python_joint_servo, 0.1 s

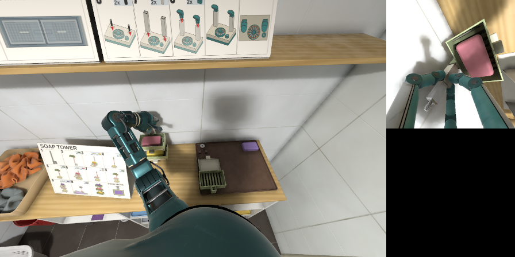R joints -54 42 84 -57 -99 -101, 515 378 1051, 43 13 -89, -71 66 -25, 13, tips 0 -21 151, 3 2 150, -17 10 152. Torso joints 710. Base. Head 16 49. Camera 106 22 1603, 63 18 -75, 27 -96 0
arm.servo_j([-0.945, 0.732, 1.467, -0.994, -1.719, -1.766])
arm.gripper.move(0.013)
arm.move_thumb(0.000, -0.021, 0.151)
arm.move_index(0.003, 0.002, 0.150)
arm.move_middle(-0.017, 0.010, 0.152)
torso.move(0.710)
base.move(0.000, 0.000, 0.000)
head.move(0.276, 0.850)

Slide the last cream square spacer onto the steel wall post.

arm.servo_j([-0.946, 0.719, 1.459, -0.991, -1.710, -1.749])
arm.gripper.move(0.000)
arm.move_thumb(-0.001, -0.004, 0.143)
arm.move_index(-0.005, -0.003, 0.145)
arm.move_middle(0.004, -0.007, 0.138)
